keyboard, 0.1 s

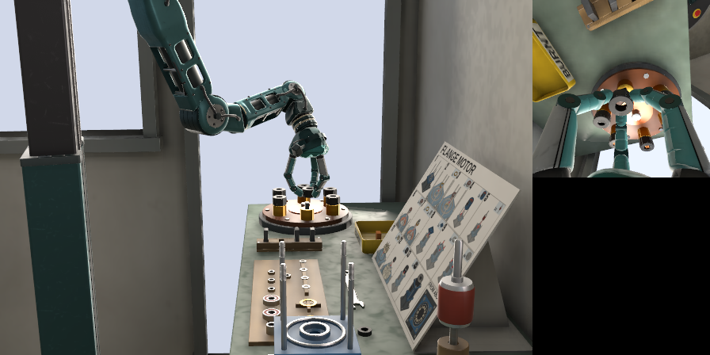R 102 399 1563, 1 100 0, -62 1 78, 28, tips 0 -23 151, 19 11 151, -19 11 151. Camera 505, 0 23 97, 100 2 0

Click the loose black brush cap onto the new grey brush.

> a1 f2 w3 x15
